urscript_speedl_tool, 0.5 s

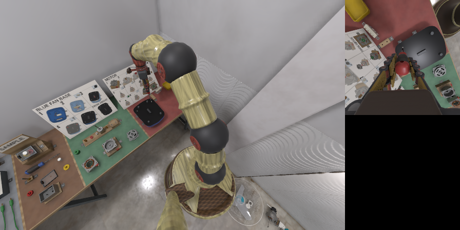R -190 652 608, 0 100 0, 20 0 -98, 30. Camera 1704, 0 87 50, 100 0 0

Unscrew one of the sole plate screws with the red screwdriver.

speedl(in_tool([0.002, 0.005, 0.021, 0.01, 0.01, -0.38]), a=5)
rq_move(253)
